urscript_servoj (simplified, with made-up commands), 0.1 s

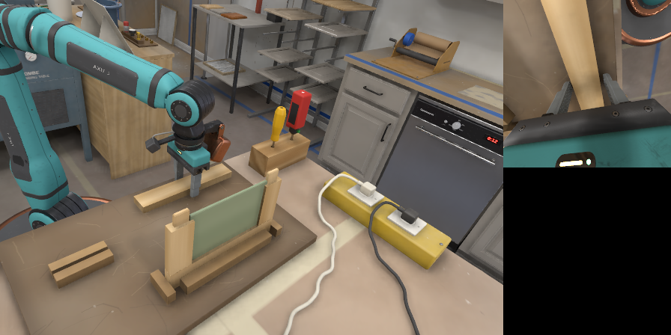R joints -35 -15 115 0 80 -61, 425 252 35, 0 0 -100, -99 -11 0, 58. Camera 1015 -85 584, -60 56 -57, 59 79 15
servoj([-0.6045, -0.2547, 2.0022, 0.0008, 1.3944, -1.0721])
rq_move(120)

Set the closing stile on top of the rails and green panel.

servoj([-0.6045, -0.2540, 2.0016, 0.0010, 1.3955, -1.0635])
rq_move(213)
